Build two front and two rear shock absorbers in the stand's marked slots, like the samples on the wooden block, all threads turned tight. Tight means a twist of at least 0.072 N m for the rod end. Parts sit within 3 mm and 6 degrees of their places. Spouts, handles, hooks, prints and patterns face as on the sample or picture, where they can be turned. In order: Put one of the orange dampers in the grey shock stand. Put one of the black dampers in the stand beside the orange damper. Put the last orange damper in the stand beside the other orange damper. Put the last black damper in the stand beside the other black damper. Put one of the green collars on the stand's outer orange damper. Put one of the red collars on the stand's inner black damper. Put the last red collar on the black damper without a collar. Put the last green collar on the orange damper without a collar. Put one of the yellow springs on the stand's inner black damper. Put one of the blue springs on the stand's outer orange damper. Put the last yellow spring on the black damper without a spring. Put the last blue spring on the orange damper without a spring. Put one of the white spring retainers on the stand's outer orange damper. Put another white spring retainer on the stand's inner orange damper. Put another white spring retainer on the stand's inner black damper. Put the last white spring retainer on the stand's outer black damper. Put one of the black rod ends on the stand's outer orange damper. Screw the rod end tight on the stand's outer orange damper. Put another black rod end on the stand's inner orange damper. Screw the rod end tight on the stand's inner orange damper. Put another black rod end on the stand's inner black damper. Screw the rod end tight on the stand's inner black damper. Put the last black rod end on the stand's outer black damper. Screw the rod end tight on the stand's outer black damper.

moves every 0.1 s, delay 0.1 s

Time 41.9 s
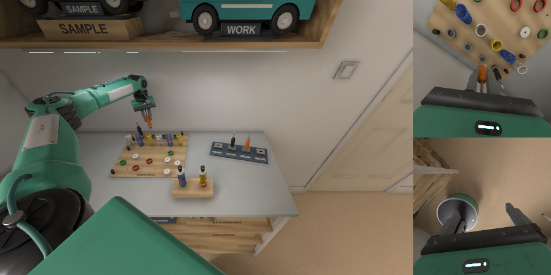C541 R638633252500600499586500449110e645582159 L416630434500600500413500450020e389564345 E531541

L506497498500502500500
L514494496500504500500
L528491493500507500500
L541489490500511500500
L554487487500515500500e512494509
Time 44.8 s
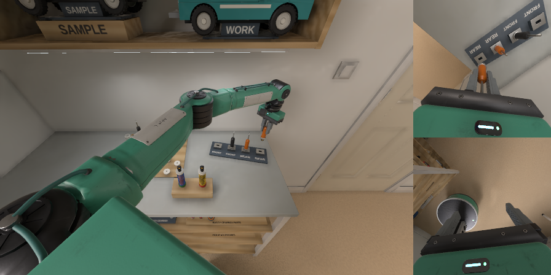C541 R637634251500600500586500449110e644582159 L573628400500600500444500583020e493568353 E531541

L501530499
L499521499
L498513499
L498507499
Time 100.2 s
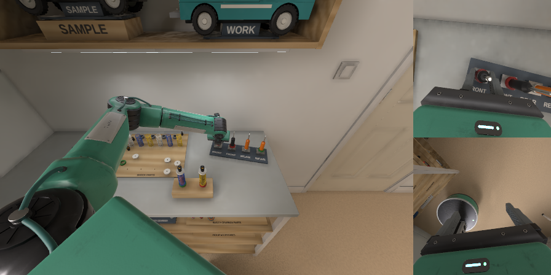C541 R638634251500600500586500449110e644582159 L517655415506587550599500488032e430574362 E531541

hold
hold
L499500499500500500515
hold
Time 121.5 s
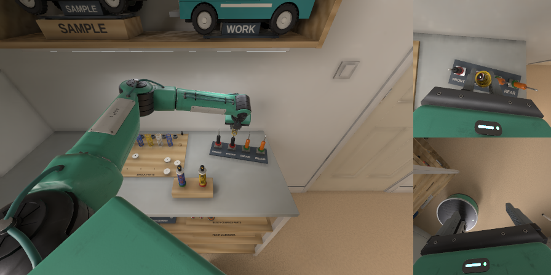C541 R638633251500600500586500449110e644581159 L537625411506587549599500488028e444560364 E531541

L497499500
hold
hold
hold
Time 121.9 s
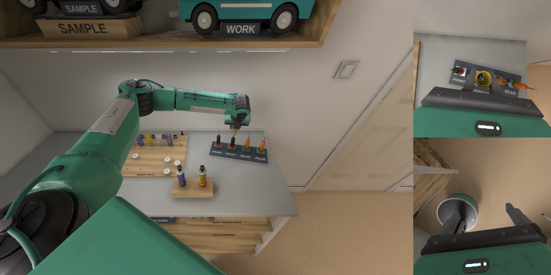C541 R638633251500600500586500449110e644581159 L536625411506587549599500488028e443560364 E531541

L499506499
L499514499
L499520499
L499522500
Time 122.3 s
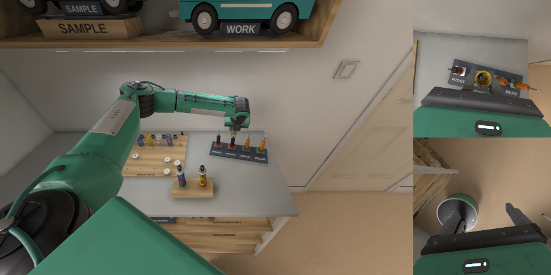C541 R638633251500600500586500449110e644581159 L536630411506587549599500488028e444562364 E531541

L498523500
L498523499500501499500e505509500
L498521499
L499518499
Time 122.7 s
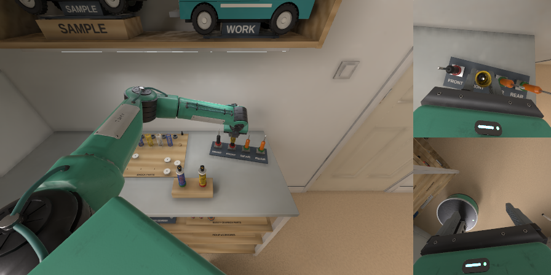C541 R638633251500600500586500449110e644582159 L536641411507587549599500487028e445566364 E531541

L499514499
L499508500
L499502500
L499500499
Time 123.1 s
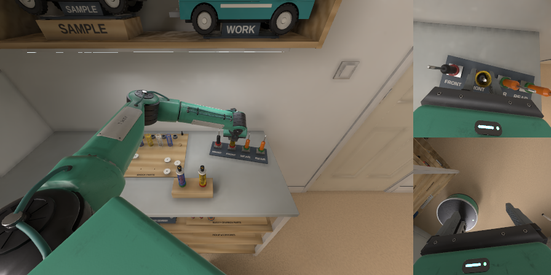C541 R638633251500600500586500449110e644582159 L536645411507587549599500487028e446569364 E531541

hold
hold
L499499500500499500514
hold
L499499499500500500500
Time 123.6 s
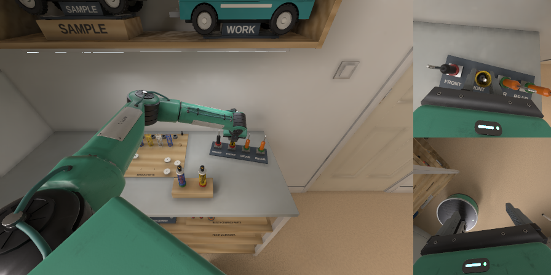C541 R638633251500600500586500449110e644582159 L536645411506587549599500488042e446569364 E531541

hold
hold
hold
L498492496
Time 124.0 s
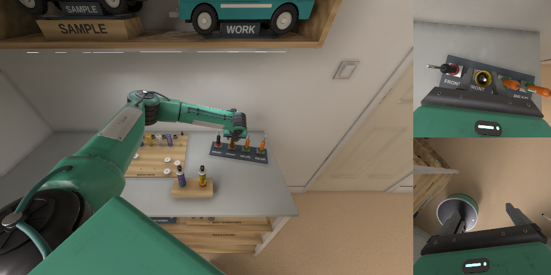C541 R638633251500600500586500449110e644582159 L536645411506587549599500488042e446569364 E531541

L497484491
L496472485
L492464480
L483464482500499500500
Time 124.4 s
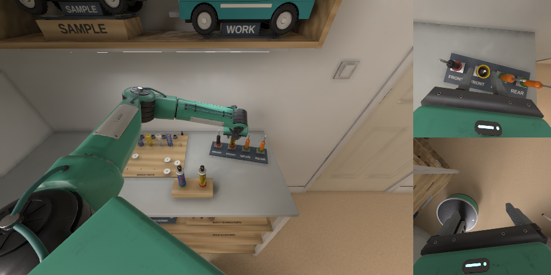C541 R638633251500600500586500449110e644582159 L535635405506587550599500488042e442564364 E531541

L471471488
L457484498500498500500
L445496506500497500500e453495491
L437503512500497500500e451497488
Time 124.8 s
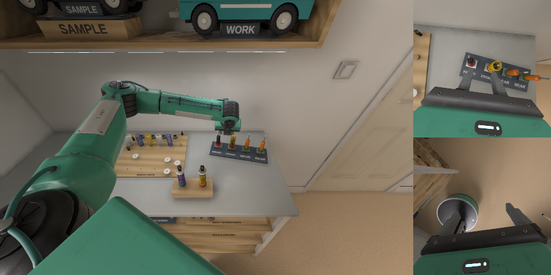C541 R638633252500600500586500449110e644582159 L518628404505586550600500490042e425560362 E531541

L435505514500497500500
L434507514500496500500
L434507514500496500500
L434506514500497500500
